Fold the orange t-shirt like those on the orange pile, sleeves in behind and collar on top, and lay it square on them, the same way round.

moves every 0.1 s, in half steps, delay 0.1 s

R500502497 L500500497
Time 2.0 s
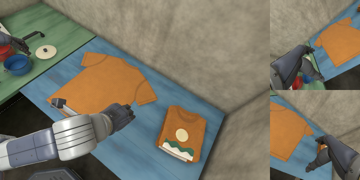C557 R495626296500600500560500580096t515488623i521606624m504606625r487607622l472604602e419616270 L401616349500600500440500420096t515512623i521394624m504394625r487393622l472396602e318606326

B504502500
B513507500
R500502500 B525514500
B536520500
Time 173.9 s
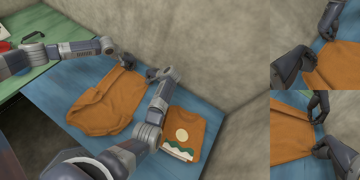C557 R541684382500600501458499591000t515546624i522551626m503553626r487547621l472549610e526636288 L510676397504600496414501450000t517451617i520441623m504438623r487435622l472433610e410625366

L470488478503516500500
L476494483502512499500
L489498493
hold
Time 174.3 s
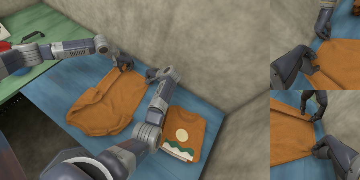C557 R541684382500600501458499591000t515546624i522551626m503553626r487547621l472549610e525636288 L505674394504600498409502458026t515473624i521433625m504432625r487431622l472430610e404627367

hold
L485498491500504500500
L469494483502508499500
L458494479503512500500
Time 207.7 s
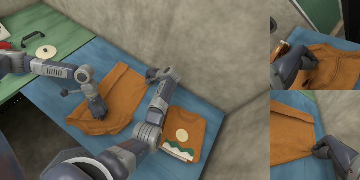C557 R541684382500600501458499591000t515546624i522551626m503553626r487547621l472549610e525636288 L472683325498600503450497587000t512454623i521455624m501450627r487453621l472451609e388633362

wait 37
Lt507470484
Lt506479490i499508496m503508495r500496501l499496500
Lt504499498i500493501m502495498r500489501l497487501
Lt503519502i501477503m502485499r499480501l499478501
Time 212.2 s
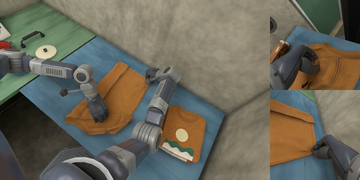C557 R541684382500600501458499591000t515546624i522551626m503553626r487547621l472549610e525636288 L472683325498600503450496587026t515474624i522433626m503434625r487434622l472429610e387633362

hold
Lt500502499
Lt500500499
Lt500498500
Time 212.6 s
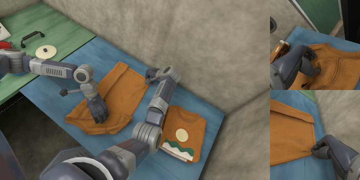C557 R541684382500600501458499591000t515546624i522551626m503553626r487547621l472549610e525636288 L472683325498600503450496587037t515481624i521429625m504430625r488429621l473427610e387633362

Lt500496501
L502500499
L504500499t500497500
L506500505
L510500510
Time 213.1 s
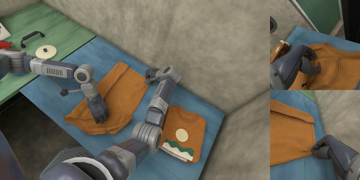C557 R541684382500600501458499591000t515546624i522551626m503553626r487547621l472549610e525636288 L472683325498600503450496587033t516477624i521429625m504430625r488429621l473427610e388633362

L514500515
L514498515
L517498512
L519500511
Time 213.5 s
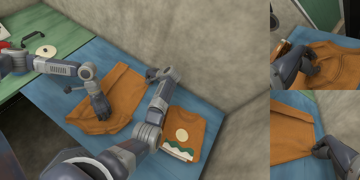C557 R541684382500600501458499591000t515546624i522551626m503553626r487547621l472549610e525636288 L475683329498600503450496587032t516477624i521429625m504430625r488429621l473427610e390632363

L521502507500498500500
L526502505500496500500
L530502499502496499500
L535500496502496499500e532492505
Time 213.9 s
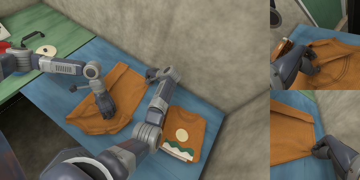C557 R541684382500600501458499591000t515546624i522551626m503553626r487547621l472549610e525636288 L480683330498600503449496586032t516477624i521429625m504430625r488429621l473427610e395632364

L537500492500496500500e535492506
L535500490500496500500e534494501
L531496488500496500500
L529492488500494497500
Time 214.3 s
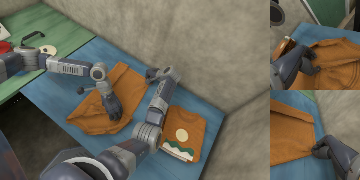C557 R541684382500600501458499591000t515546624i522551626m503553626r487547621l472549610e526636288 L489682329498600503446496584032t516477624i521429625m504430625r488429621l473427610e403630364

L526486488500494497500
L526478488500494500500
L527474486500494500500
L526476485500496500500
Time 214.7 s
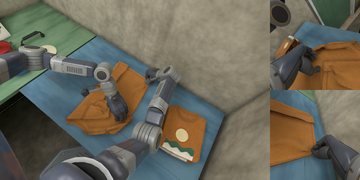C557 R541684382500600501458499591000t515546624i522551626m503553626r487547621l472549610e525636288 L495678326498600503443496582032t515477624i521429625m504430625r488429621l473427610e408629364

L526480485500496500500
L526484485500494500500
L526492485500494500500e524488502
L526498485502494499500
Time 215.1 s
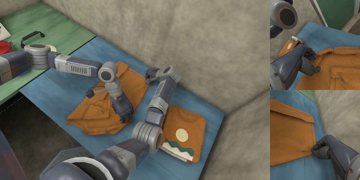C557 R541684382500600501458499591000t515546624i522551626m503553626r487547621l472549610e525636288 L501674323497600503439496580032t515477624i521429625m504430625r488429621l473427610e414627364

L523502484502494499500
L523502484499494498500
L523504484499494498500
L521506484500496500500
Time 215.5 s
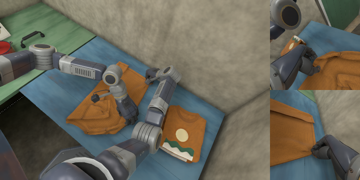C557 R541684382500600501458499591000t515546624i522551626m503553626r487547621l472549610e526636288 L507674320498600502436497577032t515477624i521429625m504430625r488429621l473427610e420625364

L519508485500496500500
L520508487500496500500
L517508486502496499500
L514508489502496499500
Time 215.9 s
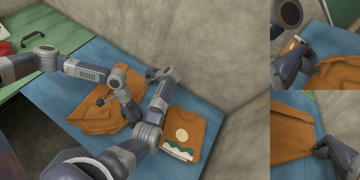C557 R541684382500600501458499591000t515546624i522551626m503553626r487547621l472549610e526636288 L511675317497600502434496575032t515477624i521429625m504430625r488429621l473427610e424626362

L507506492
L502504496
hold
hold
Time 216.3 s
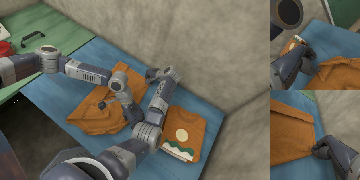C557 R541684382500600501458499591000t515546624i522551626m503553626r487547621l472549610e526636288 L513676316498600503433496574032t515477624i521429625m504430625r488429621l473427610e426626361

L498504501
L498510501501502502500
L497516500502504503500
L497518500505504504500
